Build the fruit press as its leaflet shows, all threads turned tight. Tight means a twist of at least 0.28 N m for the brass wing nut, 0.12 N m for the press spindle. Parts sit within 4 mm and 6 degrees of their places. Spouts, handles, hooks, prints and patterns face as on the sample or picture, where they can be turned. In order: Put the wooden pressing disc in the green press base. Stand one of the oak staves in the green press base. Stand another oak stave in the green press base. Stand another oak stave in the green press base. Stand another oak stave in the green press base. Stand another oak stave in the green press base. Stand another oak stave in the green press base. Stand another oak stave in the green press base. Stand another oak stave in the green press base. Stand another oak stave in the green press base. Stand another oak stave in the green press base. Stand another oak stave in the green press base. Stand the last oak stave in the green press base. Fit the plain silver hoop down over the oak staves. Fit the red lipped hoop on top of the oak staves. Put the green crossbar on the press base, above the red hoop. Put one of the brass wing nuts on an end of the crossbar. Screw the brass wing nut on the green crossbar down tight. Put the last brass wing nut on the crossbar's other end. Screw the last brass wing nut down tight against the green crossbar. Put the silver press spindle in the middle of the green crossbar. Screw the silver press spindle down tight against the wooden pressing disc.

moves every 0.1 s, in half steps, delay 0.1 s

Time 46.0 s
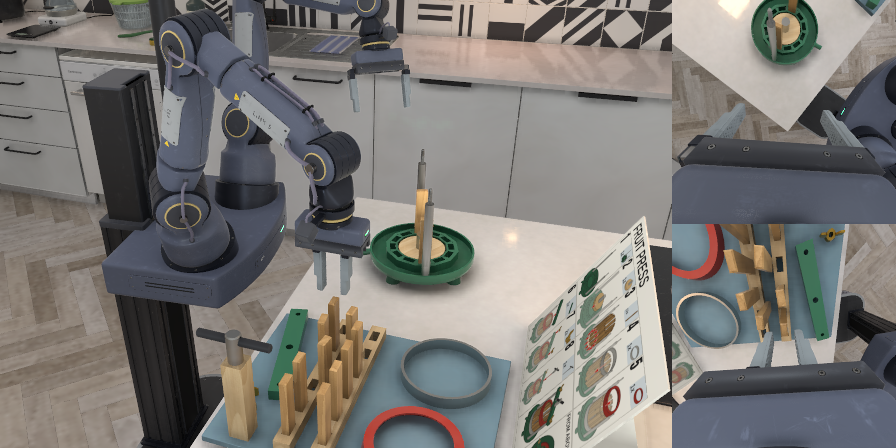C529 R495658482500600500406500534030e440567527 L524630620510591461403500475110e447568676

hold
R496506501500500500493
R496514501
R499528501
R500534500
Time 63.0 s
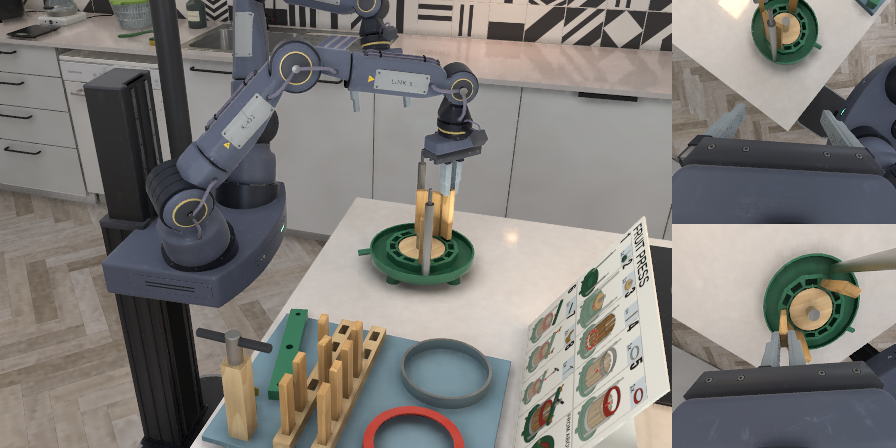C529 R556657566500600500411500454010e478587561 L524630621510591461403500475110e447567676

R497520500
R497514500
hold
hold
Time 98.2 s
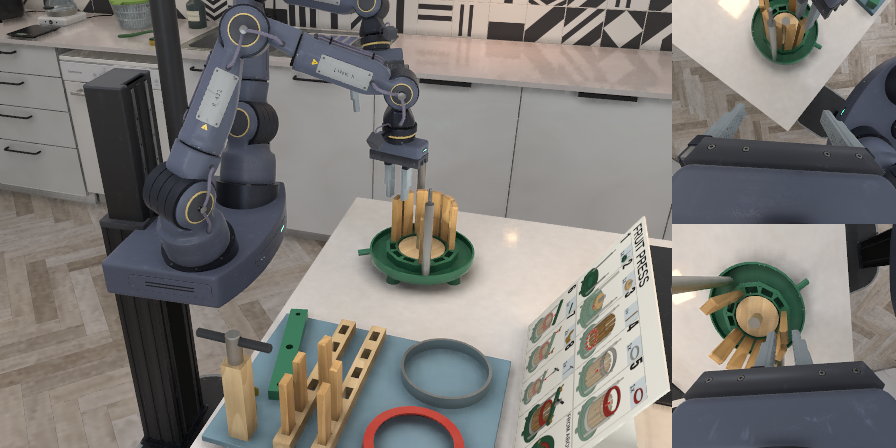C529 R529658566500600500415500553022e455573571 L524630621510591461403500475110e447567676

R473484424
R466490400
R462496390
R458498386
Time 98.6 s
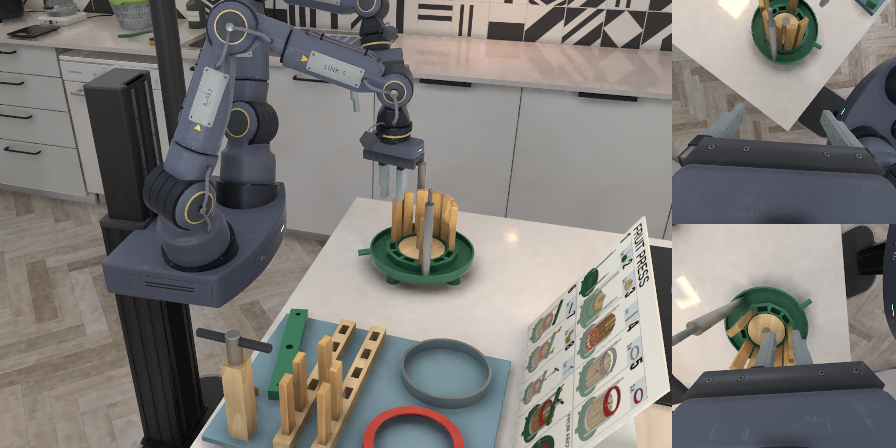C529 R524654553500600500415500553022e450569563 L524630621510591461403500475110e447567676

R458498388
R461496388500498500500
R462498390
R461498388499498501500
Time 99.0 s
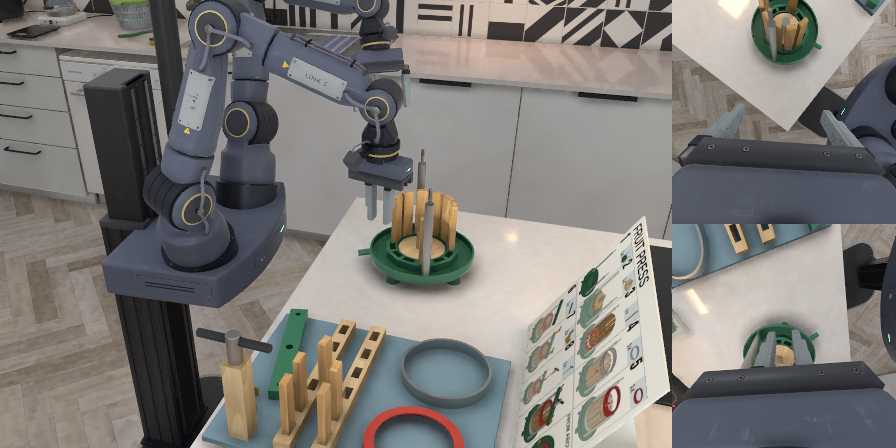C529 R516654530501600500415500553022e446566551 L524630621510591461403500475110e447567676

R460498387
R461496388
R461496388
R462496390500498500500
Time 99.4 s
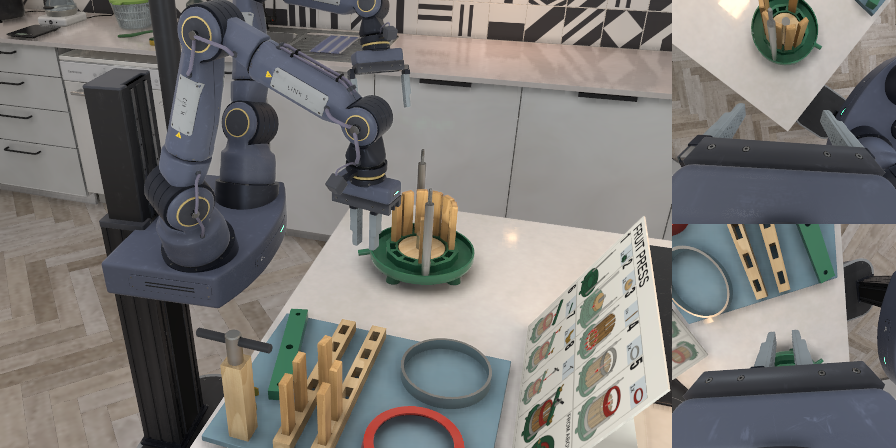C529 R509654507500600500415500552022e444566541 L524630621510591461403500475110e447567676

R461498388
R461498388
R461498388
R461498391
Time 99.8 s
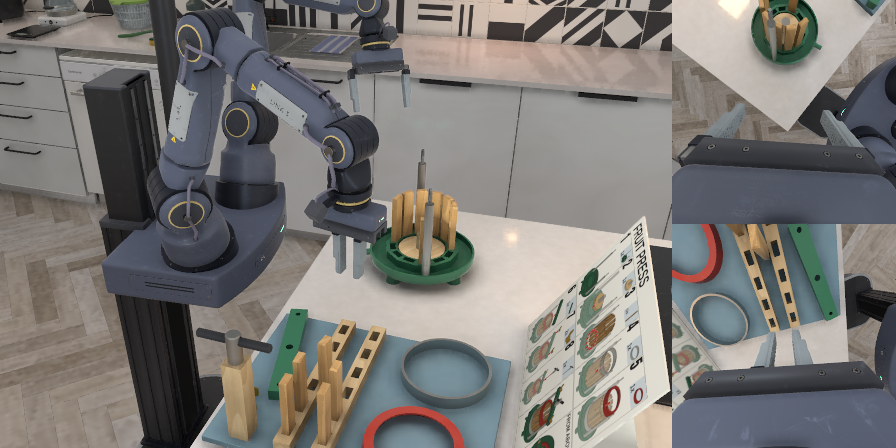C529 R501653483500600500414500551022e446568532 L524630620510591461403500475110e447567676

R461498391499498499500
R466506406
R472514427
R486522459499500501500
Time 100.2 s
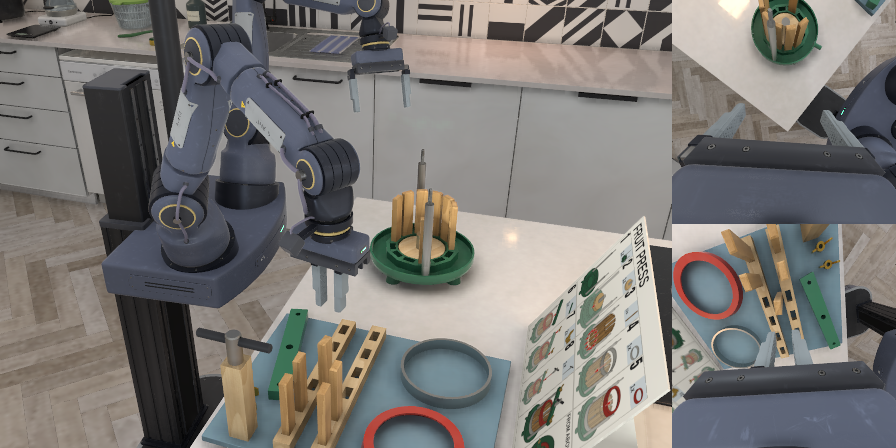C529 R493654462500600500414500551022e450572523 L524630620510591461403500475110e447567676

R492522483
R497514497
R497504500
hold
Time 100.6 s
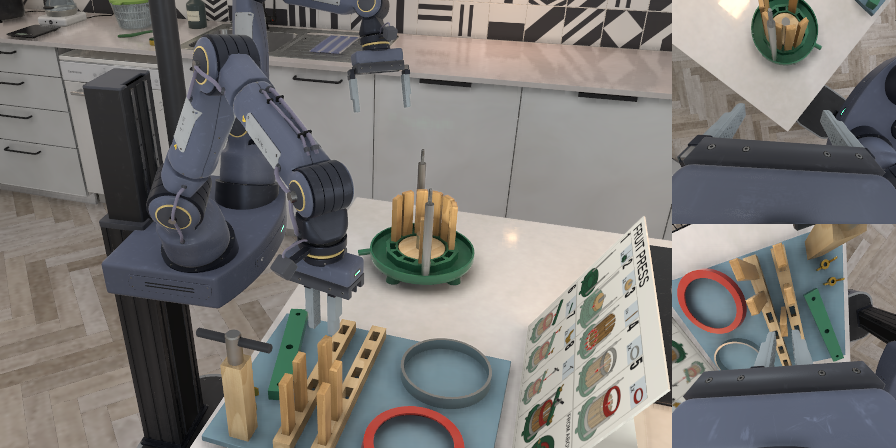C529 R492658456500600500414500551022e453574519 L524630620510591461403500475110e447567676

hold
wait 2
R498498504
hold
hold
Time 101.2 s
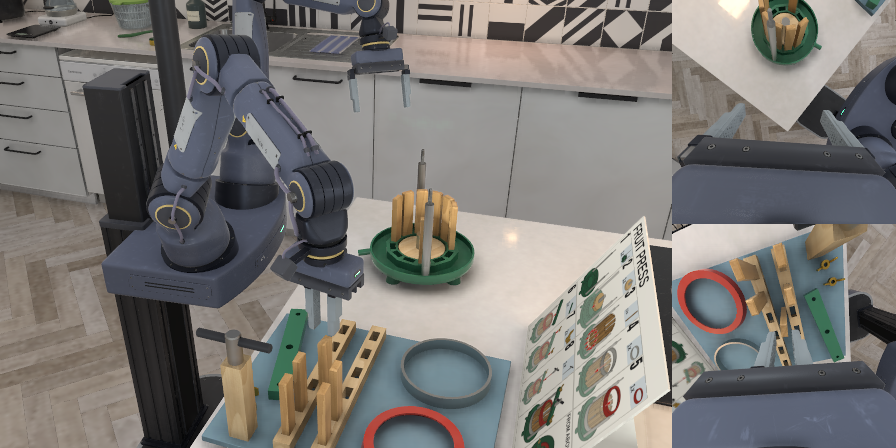C529 R492658456500600500414500551022e453574520 L524630620510591461403500475110e447567676

hold
R499506501e508502503
R499514501e513504502
R499528501
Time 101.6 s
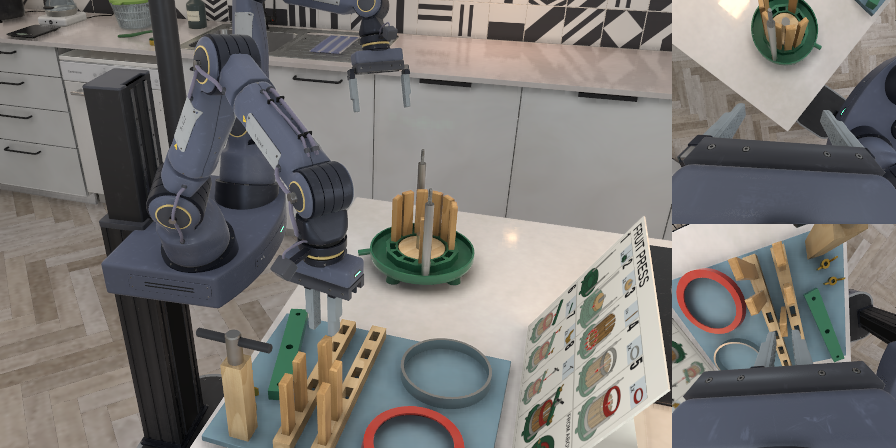C529 R492659456500600500414500551022e453574520 L524630620510591461403500475110e447567676

R499536501
R499532501
R499520501
hold
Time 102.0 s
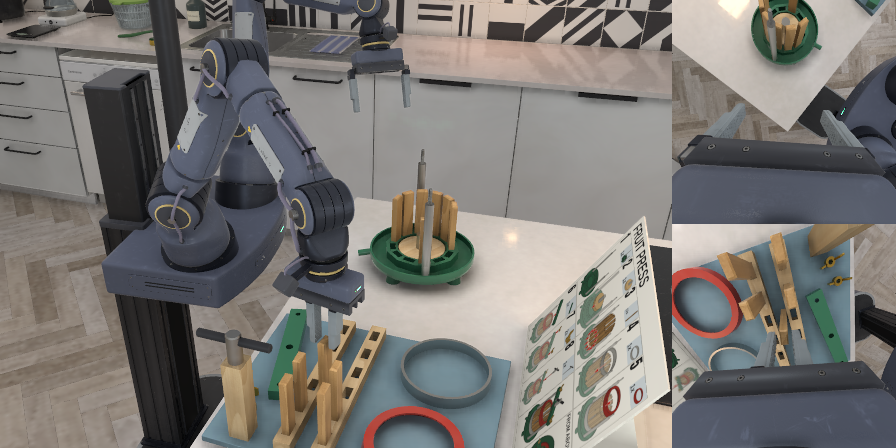C529 R492665456500600500414500551022e456576519 L524630620510591461403500475110e447567676

R499502501
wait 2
R497498500500498500478
R497500500
hold
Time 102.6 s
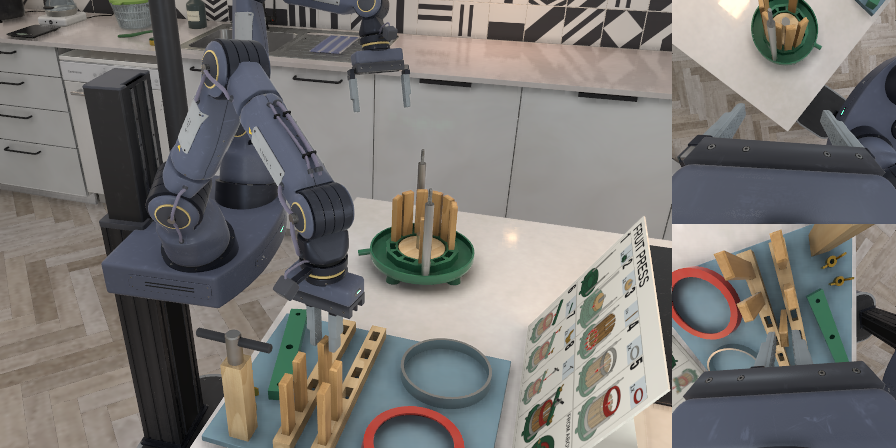C529 R492666456500600500414500550022e457576519 L524630620510591461403500475110e447567676

hold
hold
hold
hold
